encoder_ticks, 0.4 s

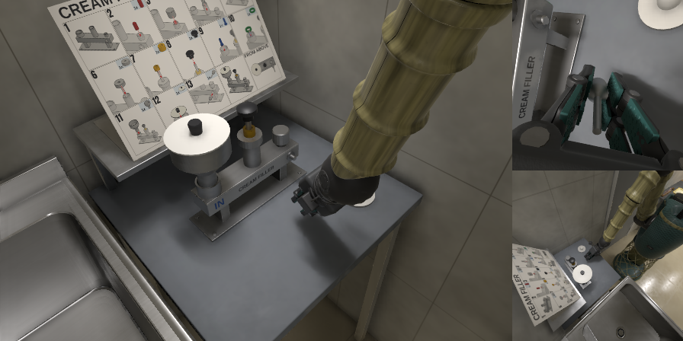R joints 151 -1 -10 134 26 17 67, 639 -353 74, 50 -28 -82, -83 10 -55, 20. Torso joints 541. Camera 341 87 666, 51 -51 -69, -75 -66 -7
3770,2039,1935,3575,2343,2240,2808,20,541

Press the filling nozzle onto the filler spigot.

3731,2152,1957,3624,2234,2567,2875,12,541
